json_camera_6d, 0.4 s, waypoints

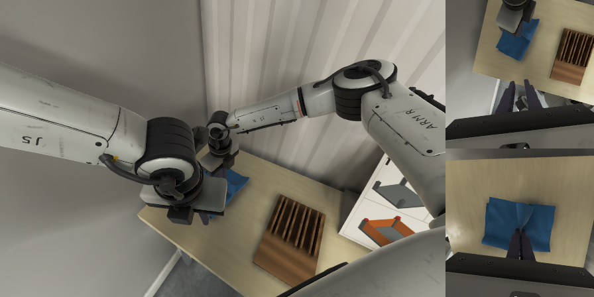R -7 125 655, 0 72 70, 66 -52 54, 3. L -56 156 410, 2 59 81, 99 9 -10, 26. Base. Head -22 44. Camera 585, 0 -72 -70
{"right": {"position": [-0.007, 0.125, 0.655], "rotation": [-0.750, -0.460, 0.476, 0.662, -0.523, 0.537], "gripper": 0.003}, "left": {"position": [-0.056, 0.156, 0.410], "rotation": [0.132, -0.803, 0.581, 0.991, 0.092, -0.097], "gripper": 0.026}, "base": [0.000, 0.000, 0.000], "head": [-0.384, 0.769]}

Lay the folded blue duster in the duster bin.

{"right": {"position": [-0.008, 0.097, 0.628], "rotation": [-0.752, -0.458, 0.475, 0.659, -0.524, 0.540], "gripper": 0.002}, "left": {"position": [-0.056, 0.156, 0.410], "rotation": [0.131, -0.803, 0.581, 0.991, 0.092, -0.097], "gripper": 0.026}, "base": [0.000, 0.000, 0.000], "head": [-0.387, 0.769]}
